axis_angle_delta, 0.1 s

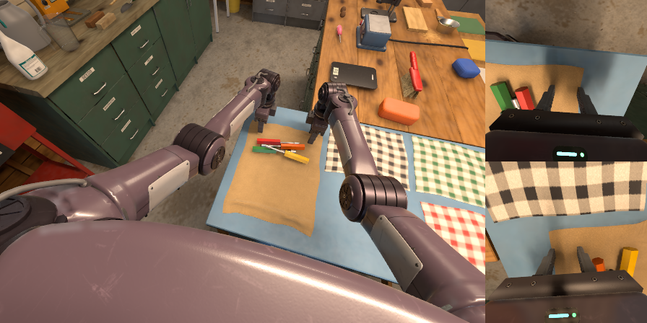R 670 -114 895, -1 1 -100, -100 2 1, 42. L 673 89 894, -1 0 -100, 100 -1 -1, 43. Base. Camera 124 18 1517, 49 14 -86, 27 -96 0

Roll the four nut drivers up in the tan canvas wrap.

right position: -0.1 0.0 0.1
left position: 0.0 0.0 0.0
